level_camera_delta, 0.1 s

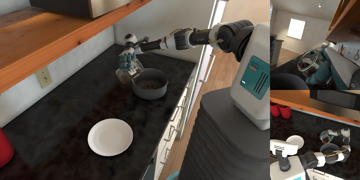R -17 543 814, 17 68 -71, -36 -63 -69, 84, tips 16 -3 124, 20 100 126, 4 92 125, -13 92 122, -28 93 108. Camera 705, 0 64 77, 100 0 0

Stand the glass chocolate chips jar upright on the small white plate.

R490498471502501481485t501546495i500479503m500488498r500496500l500500500
